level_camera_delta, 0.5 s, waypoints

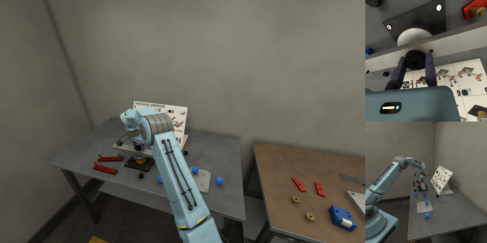R -276 548 656, 0 100 0, -93 0 36, 40. Base. Camera 664, 0 50 87, 100 0 0

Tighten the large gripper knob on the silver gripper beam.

R516501511499629499491 B500500500
